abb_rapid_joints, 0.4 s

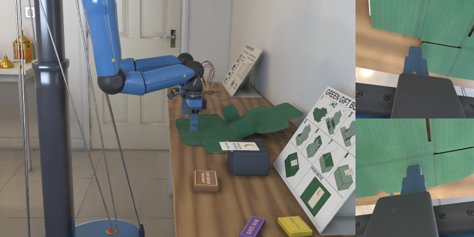R joints -22 0 99 -1 -97 22, 418 -84 837, 4 0 -100, -1 -100 0, 0. L joints -4 -4 102 0 -97 3, 421 192 834, 4 0 -100, -1 -100 0, 0. Torso joints 745. Base. Camera 170 -1616 1304, 11 96 -27, 99 -11 2
T_ROB_R: MoveAbsJ [-21.7,-0.1,99.2,-0.8,-97.0,22.4], vmax, fine, tool0;
T_ROB_R: g_MoveTo 0.0;
T_ROB_L: MoveAbsJ [-4.0,-3.5,102.3,-0.2,-96.7,3.4], vmax, fine, tool0;
T_ROB_L: g_MoveTo 0.0;
Set_torso [745.0];
Set_base [0.0,0.0,0.0];

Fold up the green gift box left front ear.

T_ROB_R: MoveAbsJ [-22.8,-0.1,96.9,-0.1,-96.7,23.5], vmax, fine, tool0;
T_ROB_R: g_MoveTo 0.4;
T_ROB_L: MoveAbsJ [-2.1,-3.9,100.6,0.0,-96.7,1.5], vmax, fine, tool0;
T_ROB_L: g_MoveTo 0.4;
Set_base [-0.1,0.0,0.0];
